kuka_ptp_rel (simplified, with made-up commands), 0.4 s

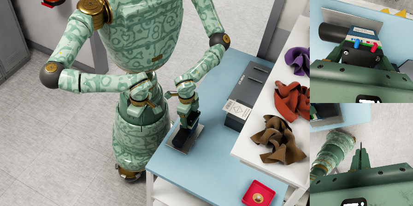R joints 83 57 -89 116 114 -103 -119, 405 -257 224, 1 0 -100, 50 -86 0, 3. L joints 56 3 -79 81 78 -114 135, 432 -20 91, 18 9 -98, -41 91 1, 81. Torso joints 433. Base. Camera 1084 -664 1296, -52 36 -77, 56 83 1

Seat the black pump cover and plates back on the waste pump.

R: PTP_REL {A1 0.00, A2 0.02, A3 0.00, A4 0.05, A5 -0.01, A6 0.00, A7 0.03}
R: GRIP(0.0)
L: PTP_REL {A1 -0.05, A2 0.08, A3 0.08, A4 0.18, A5 0.19, A6 -0.06, A7 0.22}
L: GRIP(69.9)
